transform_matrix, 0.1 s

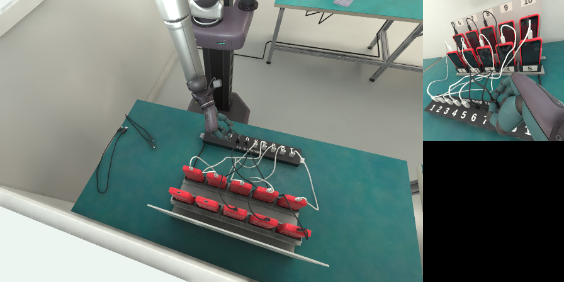R 502 222 84, 1 78 -62, 100 -4 -3, 0, tips 18 36 107, 19 54 108, 6 45 63, -10 43 57, -22 42 51. Base. Camera 868 287 754, -42 -18 -89, -28 96 -6
matrix: 0.046 0.999 0.015 0.502 0.622 -0.040 0.782 0.222 0.782 -0.027 -0.623 0.084; gripper: 0.000; thumb: 0.018 0.036 0.107; index: 0.019 0.054 0.108; middle: 0.006 0.045 0.063; ring: -0.010 0.043 0.057; little: -0.022 0.042 0.051
base: 0.000 0.000 0.000

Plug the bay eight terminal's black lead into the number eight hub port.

matrix: 0.047 0.999 0.017 0.503 0.624 -0.042 0.780 0.221 0.780 -0.026 -0.625 0.079; thumb: 0.020 0.054 0.095; index: 0.023 0.037 0.095
